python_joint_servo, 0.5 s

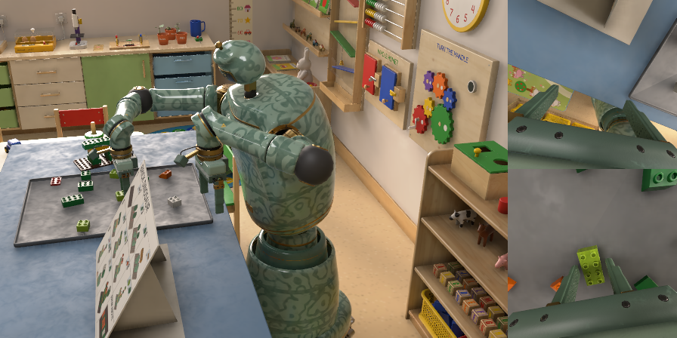R joints 110 26 -90 97 -124 111 35, 550 -94 32, -1 0 -100, -2 -100 0, 45. L joints 162 70 -118 131 158 -119 98, 393 299 163, 0 0 -100, 0 -100 0, 110. Torso joints 153. Base. Camera 819 1597 893, -35 -83 -43, -92 39 0
right.servo_j([1.919, 0.461, -1.567, 1.685, -2.172, 1.938, 0.618])
right.gripper.move(0.045)
left.servo_j([2.836, 1.228, -2.067, 2.287, 2.762, -2.081, 1.718])
left.gripper.move(0.110)
torso.move(0.153)
base.move(0.000, 0.000, 0.000)

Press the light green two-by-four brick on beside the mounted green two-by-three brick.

right.servo_j([1.900, 0.468, -1.569, 1.698, -2.185, 1.918, 0.635])
right.gripper.move(0.005)
